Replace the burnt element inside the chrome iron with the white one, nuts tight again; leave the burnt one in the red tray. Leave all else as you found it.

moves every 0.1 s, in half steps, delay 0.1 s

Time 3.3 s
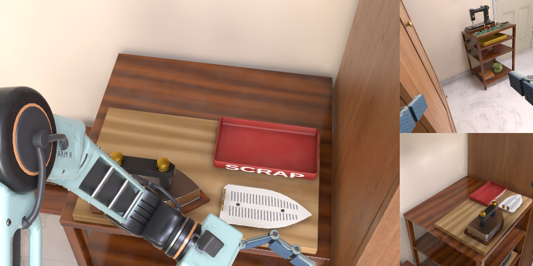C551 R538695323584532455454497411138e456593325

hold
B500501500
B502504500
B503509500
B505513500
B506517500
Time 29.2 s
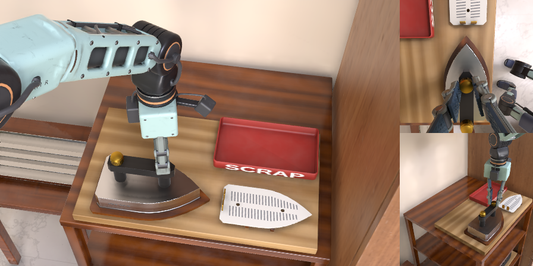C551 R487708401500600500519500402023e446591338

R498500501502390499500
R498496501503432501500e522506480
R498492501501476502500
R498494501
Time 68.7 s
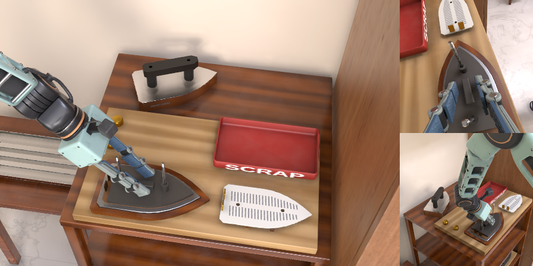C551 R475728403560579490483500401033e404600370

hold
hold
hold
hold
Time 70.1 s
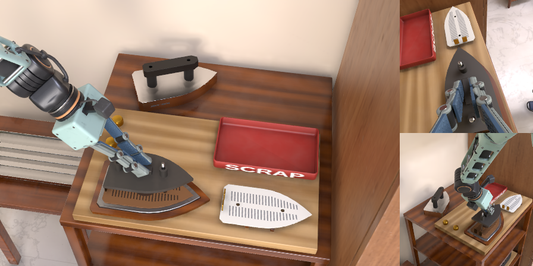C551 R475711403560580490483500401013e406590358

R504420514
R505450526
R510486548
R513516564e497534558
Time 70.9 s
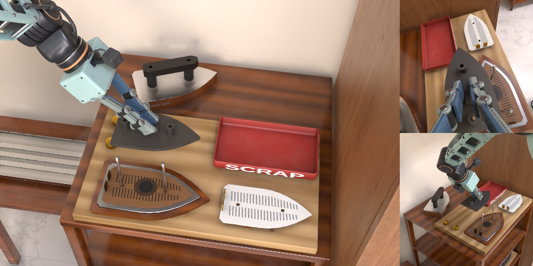C551 R479704421560579489482499402013e408596365

R511576559
R508570542
R506554524
R502536510502498499500
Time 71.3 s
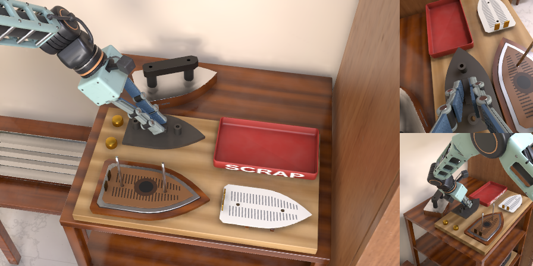C551 R482721434560579489482499402013e411611379

R499514503
hold
hold
hold
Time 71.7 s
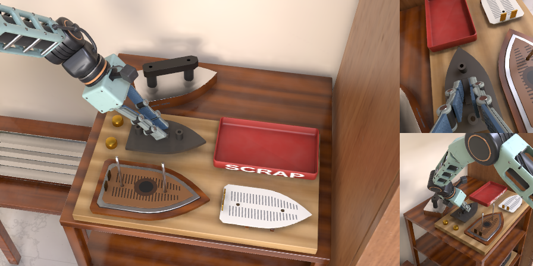C551 R482727435560579490483500401013e412614382

hold
hold
R500494500
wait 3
R497512499
R497526499
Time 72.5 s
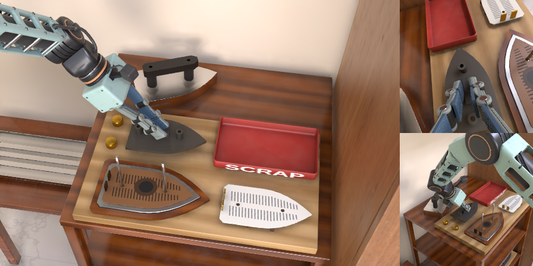C551 R483727435560579490483500401013e412614382

R498524501
R500514500500500500520
R500504500
hold
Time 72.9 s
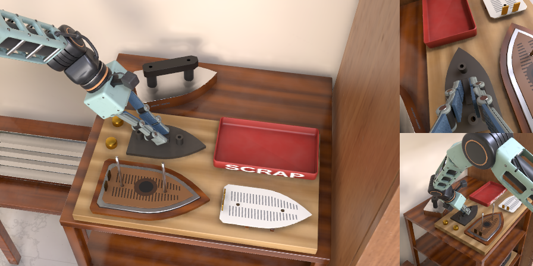C551 R483731435560579490483500401018e412617384

hold
hold
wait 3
R499502498
hold
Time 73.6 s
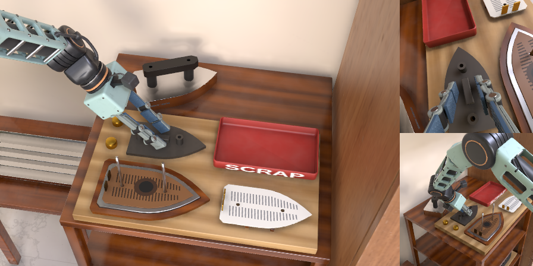C551 R482732435560579490483500401034e412618384

hold
hold
R490478502
R479456503500500500506
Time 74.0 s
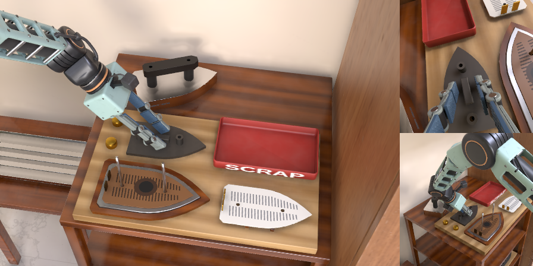C551 R482730435560579490483500401034e411616383

R464444494
R457444482500500500511
R445448465
R436458449500502500508
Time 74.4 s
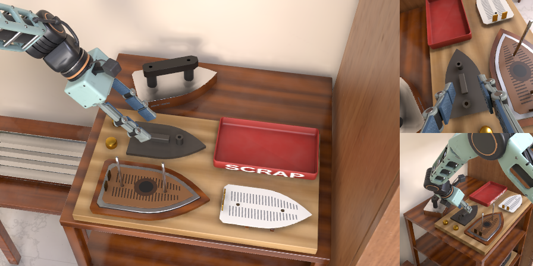C551 R474719433560579491484501401047e408609378

R433468438
R433476433498500501508
R437486432
R442494434498502501505
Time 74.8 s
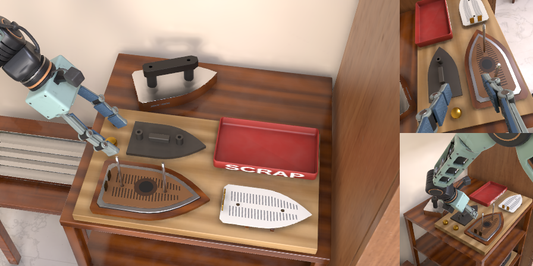C551 R459713419560579491484501401061e400597366

R457508442
R475520458
R492528473
R502526486e490510513
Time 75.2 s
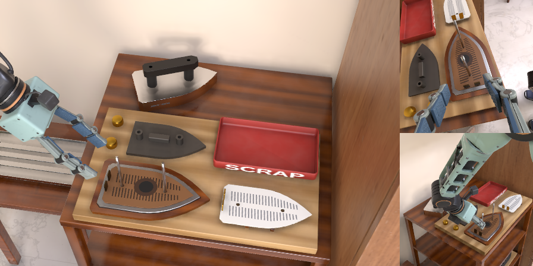C551 R451715408560579491483501401064e396592360

R505516496
R502504499498500501503
R500500500500500500503
hold
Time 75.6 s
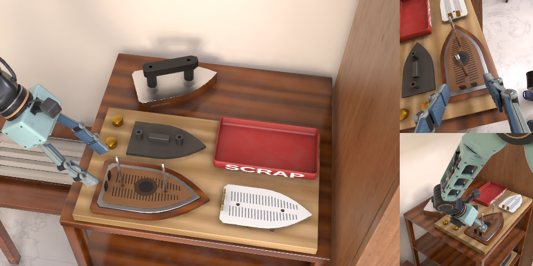C551 R452718407560580490483500401067e395594362

hold
hold
R509518500500500500494
R517536499500500500491
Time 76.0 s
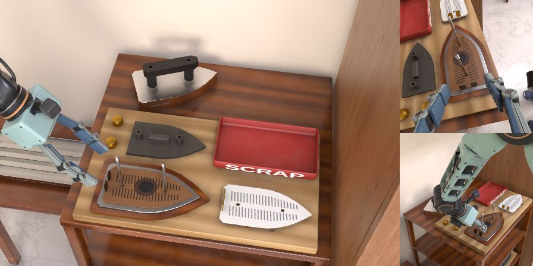C551 R452719407560579490483501401065e395594362

R523546497
R520544496501500502500
R514532498
R510522498
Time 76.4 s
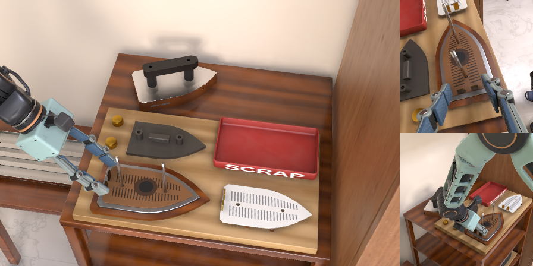C551 R456728406559580490483500401058e395599368

R504510498500500500500
hold
hold
R500500500500500500466
hold
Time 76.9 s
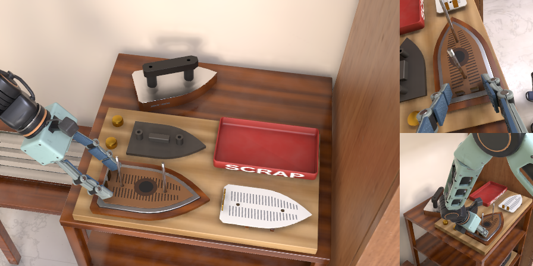C551 R457730406559580490483500401058e395601370

hold
hold
hold
hold
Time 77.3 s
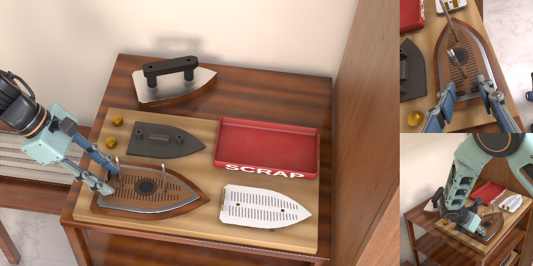C551 R457730406559580490483500401039e395601370

hold
hold
hold
hold
R501470502
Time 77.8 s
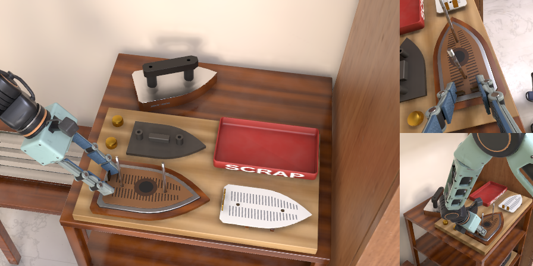C551 R457730406559580490483500401039e395601370

R501438502
R500412500
R500402500
R500402500
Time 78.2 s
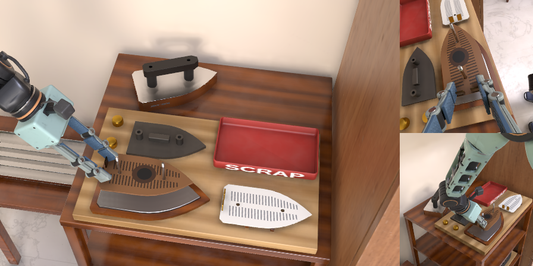C551 R457716406559580490483501401039e398594362

R505404502
R519422509
R538442516
R565464528
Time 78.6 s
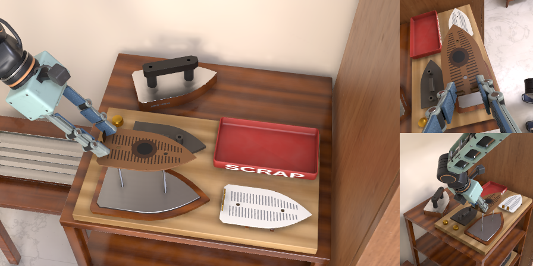C551 R460697407559580490483500401039e401585349

R587482538
R597500542
R600512543
R600524543e533540555
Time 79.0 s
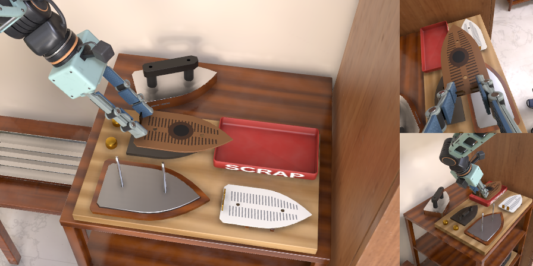C551 R479694415559580489482499402039e407588355

R595536541
R590544541
R589550539
R587558538
